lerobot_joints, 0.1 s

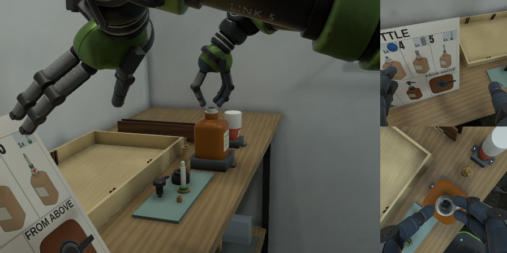R joints 32 9 86 35 -69 99, 546 -456 964, 17 -21 -96, -79 -62 0, 26, tips 0 -22 146, 12 21 147, -12 21 147. L joints 6 4 103 52 -91 54, 593 144 1076, 62 -23 -75, -38 -93 -3, 126, tips 0 75 145, 12 -74 147, -12 -74 147. Torso joints 816. Base. Camera 313 616 1188, 25 -93 -26, -97 -26 -3
{"right_j1.pos": 32.0, "right_j2.pos": 8.5, "right_j3.pos": 85.6, "right_j4.pos": 35.2, "right_j5.pos": -68.8, "right_j6.pos": 98.6, "right_grip.pos": 21, "right_thumb_x.pos": 0.0, "right_thumb_y.pos": -21.9, "right_thumb_z.pos": 145.8, "right_index_x.pos": 11.5, "right_index_y.pos": 21.4, "right_index_z.pos": 147.3, "right_middle_x.pos": -11.5, "right_middle_y.pos": 21.4, "right_middle_z.pos": 147.1, "left_j1.pos": 5.8, "left_j2.pos": 3.5, "left_j3.pos": 102.6, "left_j4.pos": 52.4, "left_j5.pos": -90.8, "left_j6.pos": 54.1, "left_grip.pos": 100, "left_thumb_x.pos": 0.0, "left_thumb_y.pos": 75.2, "left_thumb_z.pos": 145.4, "left_index_x.pos": 11.5, "left_index_y.pos": -74.1, "left_index_z.pos": 146.5, "left_middle_x.pos": -11.5, "left_middle_y.pos": -74.1, "left_middle_z.pos": 146.5, "t1.pos": 816.2, "forward.pos": 0.0, "left.pos": 0.0, "turn_left.pos": 0.0}

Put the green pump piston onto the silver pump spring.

{"right_j1.pos": 31.7, "right_j2.pos": 7.4, "right_j3.pos": 88.3, "right_j4.pos": 36.8, "right_j5.pos": -70.5, "right_j6.pos": 97.5, "right_grip.pos": 16, "right_thumb_x.pos": 0.0, "right_thumb_y.pos": -17.9, "right_thumb_z.pos": 144.3, "right_index_x.pos": 11.5, "right_index_y.pos": 17.4, "right_index_z.pos": 145.8, "right_middle_x.pos": -11.5, "right_middle_y.pos": 17.4, "right_middle_z.pos": 145.6, "left_j1.pos": 5.8, "left_j2.pos": 3.5, "left_j3.pos": 102.6, "left_j4.pos": 52.4, "left_j5.pos": -90.8, "left_j6.pos": 54.1, "left_grip.pos": 100, "left_thumb_x.pos": 0.0, "left_thumb_y.pos": 75.2, "left_thumb_z.pos": 145.4, "left_index_x.pos": 11.5, "left_index_y.pos": -74.1, "left_index_z.pos": 146.5, "left_middle_x.pos": -11.5, "left_middle_y.pos": -74.1, "left_middle_z.pos": 146.5, "t1.pos": 816.2, "forward.pos": 0.0, "left.pos": 0.0, "turn_left.pos": 0.0}
